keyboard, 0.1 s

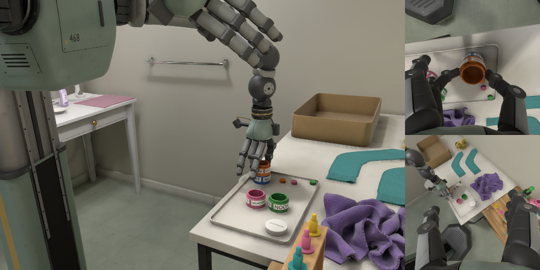R 46 28 535, 62 66 42, 48 10 -87, 126, tips 0 -75 145, 23 74 147, 0 74 147, -23 74 147. L 163 412 911, 2 100 -1, 67 0 74, 43, tips 0 32 144, 23 -82 143, 0 -29 145, -23 -82 144. Camera 473, -1 33 95, 100 4 0

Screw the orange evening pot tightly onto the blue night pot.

L> e12 x15 index 0 2 1
